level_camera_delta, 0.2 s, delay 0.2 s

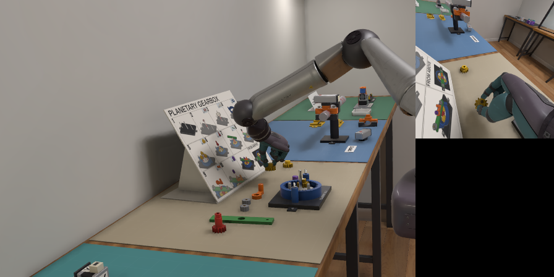R 164 408 1573, -14 91 40, 95 0 33, 6, tips 15 32 125, 16 60 126, 7 44 63, -10 42 56, -21 40 51. Camera 467, -2 20 98, 100 8 0

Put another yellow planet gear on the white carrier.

R506469460501516500494t502510497i502490497m500500499r500501499l500501500
